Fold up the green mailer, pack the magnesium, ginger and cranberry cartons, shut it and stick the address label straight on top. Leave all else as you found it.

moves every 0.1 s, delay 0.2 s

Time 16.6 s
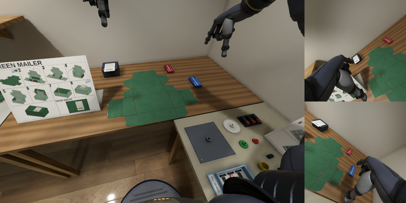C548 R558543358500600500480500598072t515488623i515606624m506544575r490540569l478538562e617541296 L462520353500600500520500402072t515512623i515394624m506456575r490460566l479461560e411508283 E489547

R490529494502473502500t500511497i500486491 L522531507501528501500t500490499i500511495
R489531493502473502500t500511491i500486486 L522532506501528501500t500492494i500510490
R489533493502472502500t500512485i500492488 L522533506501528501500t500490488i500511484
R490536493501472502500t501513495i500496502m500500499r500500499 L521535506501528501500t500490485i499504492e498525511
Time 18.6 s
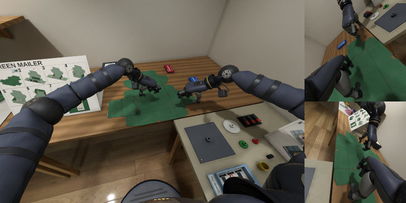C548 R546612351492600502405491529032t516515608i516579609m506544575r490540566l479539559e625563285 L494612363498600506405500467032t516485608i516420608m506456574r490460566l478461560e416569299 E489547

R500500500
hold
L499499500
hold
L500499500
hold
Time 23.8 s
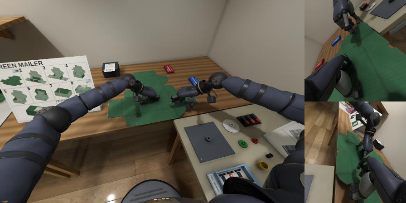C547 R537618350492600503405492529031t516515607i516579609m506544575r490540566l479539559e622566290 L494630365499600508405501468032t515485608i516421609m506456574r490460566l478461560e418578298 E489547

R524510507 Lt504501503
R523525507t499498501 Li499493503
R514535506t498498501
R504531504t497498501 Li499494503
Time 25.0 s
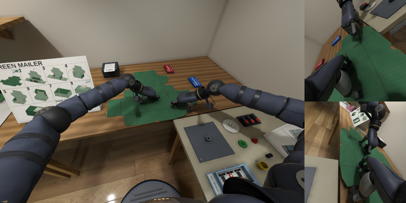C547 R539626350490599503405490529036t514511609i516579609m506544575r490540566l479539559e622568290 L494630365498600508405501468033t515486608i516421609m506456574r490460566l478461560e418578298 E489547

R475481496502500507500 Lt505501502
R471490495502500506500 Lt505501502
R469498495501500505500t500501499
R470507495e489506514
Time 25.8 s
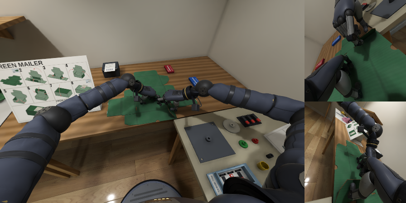C547 R517618345478597507407477528031t517516607i516579609m506544575r490540566l479539559e617570296 L494630365499600508405501468033t515486608i515420609m506456574r490460566l478461560e418578298 E489547

R497521501498500493500
R500512502499500496500
R502500502500500500500t499499501
R506486503501500504500t500498501
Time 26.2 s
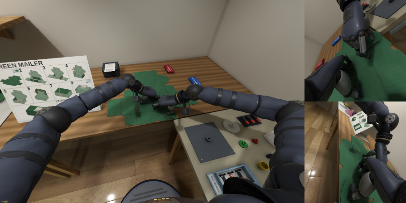C547 R512628344488599504405487530031t516516607i516579609m506544575r490540566l479539559e612573301 L494630365499600508405502468033t515486608i515420609m506456574r490460566l478461560e418578298 E489547

R512475504501500506500
R519474506501500504500 Li499496504
R524480507
R526489508499500498500 Li499496503
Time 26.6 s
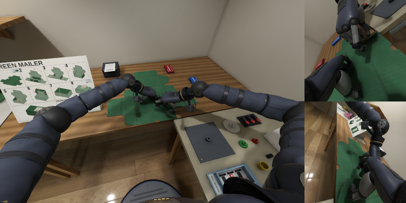C547 R515622345484599505406483529032t515514608i516579609m506544575r490540566l479539559e615571299 L494630365499600508405502468033t515486608i515420609m506456574r490460566l478461560e419578298 E489547

R527498508498500495500
R526504508497500493500
R522506507497500494500 Lt504500502
R512504504
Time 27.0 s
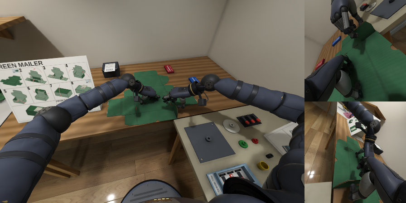C547 R527616348488599504405487530033t516514608i516579609m506544575r490540566l479539559e619567294 L495630365499600508405502468033t516486608i515421609m506456574r490460566l478461560e418578298 E489547

hold
hold
Lt504499501
Li499495502
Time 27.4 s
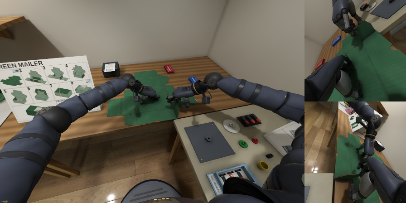C547 R532617348491600503405491530033t516514608i516579609m506544575r490540566l479539559e620566293 L494630365499600508405502468033t516486608i515421609m506456574r490460566l478461560e418578298 E489547

Lt503499501
R500502502
hold
Lt503500502
R500502502
Li499496503
R501501503
R512490511
R525477522 Li499497503
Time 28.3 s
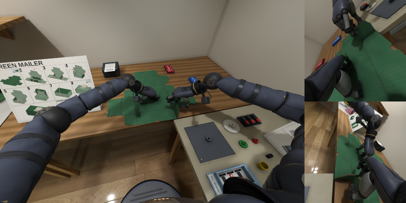C547 R531618349491600503405491530033t516514608i516579609m506544575r490540566l479539559e620567293 L494630365499600508405502468032t516485608i515420609m506456574r490460566l478461560e418578298 E489547

R535481533500499500500
R540495540500498500500e497497505 Lt502500502
R542505544500498501500
R542508545500498501500
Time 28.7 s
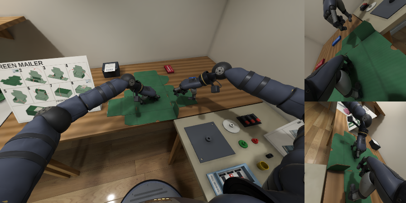C547 R541611357492600503405491529033t516514608i516579609m506544575r490540566l479539559e621565292 L494630365499600508405502468032t516485608i515420609m506456574r490460566l478461560e418578298 E489547

R538515541 Li499496502
R532522536500499500500
R520532523500499500500
R508539510
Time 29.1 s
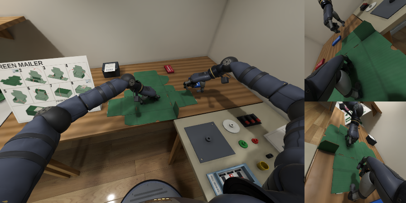C547 R560615377490599502404490526033t516514608i516579609m506544575r490540566l479539559e616567298 L494630365499600508405502468033t515486608i515420609m506456574r490460566l478461560e418578298 E489547

R501534503
R499523501e499504499
R499513501
R499507502
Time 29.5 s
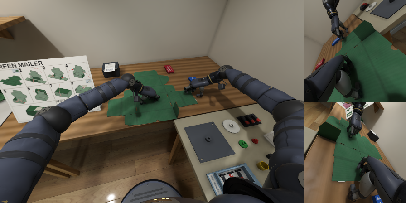C547 R563628380490599502404489525033t516514608i516579609m506544575r490540566l479539559e611573302 L494630365499600508405502468032t515485608i515420609m506456574r490460566l478461560e418578298 E489547

R496504501 Li499497503
R493503500500500500500t500501500
R492503500
R493503500
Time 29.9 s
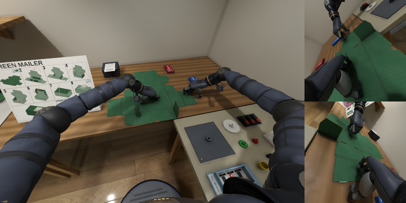C547 R562630380490599503404490526033t515514608i516579609m506544575r490540566l479539559e611573302 L494630365499600508405502468032t515486608i515420609m506456574r490460566l478461560e418578298 E489547

R495503501 Li499497502
Lt501499501
hold
Rt502501500
Lt501499502
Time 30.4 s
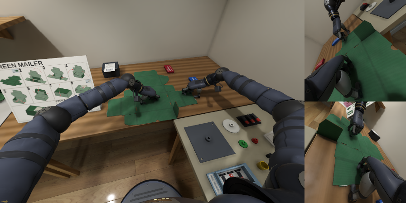C547 R560630380490599503404490526033t514514608i516579609m506544575r490540566l479539559e611573302 L494630365499600508405502468032t515486608i515420609m506456574r490460566l478461560e418578298 E489547

R497501501
R497499501
R496495501t503502500
R495491501
R494488501
R492487500t504503499
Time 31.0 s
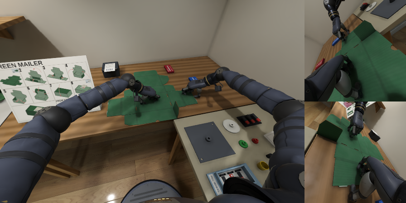C547 R559629379490599503404490525033t514513609i516579609m506544575r490540566l479539559e611572302 L494630365499600508405501467033t515486608i515420609m506456574r490460566l478461560e418578298 E489547

R489486500t504504498
R487486499
R485488499
R485490499t505505498
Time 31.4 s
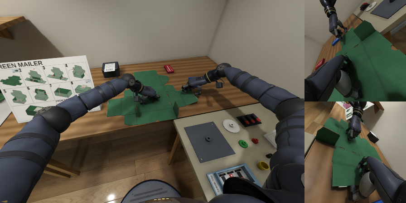C547 R558623379490599503404490526034t514512609i516579609m506544575r490540566l479539559e612571302 L494630365499600508405501467033t515486608i516421609m506456574r490460566l478461560e418578298 E489547

R499497501501500505500
R517506504502500509500t506505498
R523519506502500511500 Lt501498502
R519527505503501511500t499499500
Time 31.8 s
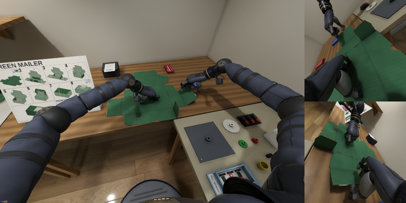C547 R555617379490599504404489525033t515514608i516579609m506544575r490540566l479539559e612569301 L494630365499600508406501467033t515486608i516421609m506456574r490460566l478461560e418578298 E489547

R507526502502500508500t496497501e499511497
R498519501 L500515498i499498503
R490510500t498498501
R487504499
